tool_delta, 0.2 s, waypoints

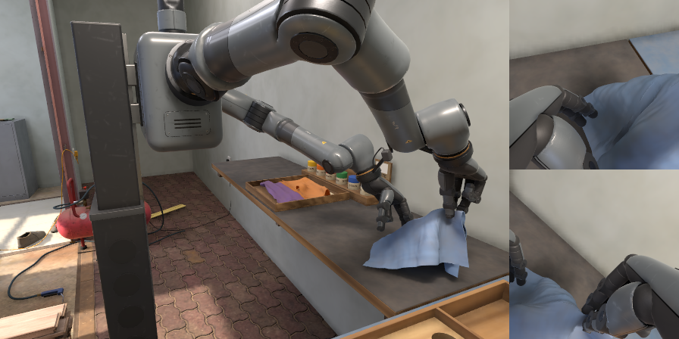R 418 258 633, -1 100 0, 88 1 48, 0, tips 15 40 125, 24 54 125, 6 53 126, -14 43 56. L 350 348 738, -5 83 -56, -85 -34 -41, 89, tips 17 6 124, 28 -100 125, 6 -100 125, -13 -40 66. Base. Camera 1218, 0 25 97, 100 1 0

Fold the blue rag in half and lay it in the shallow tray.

R500500500t504526490i499488495m500488494r500500500 L503500508500500500506t500503500i500497499m500497500r500499500
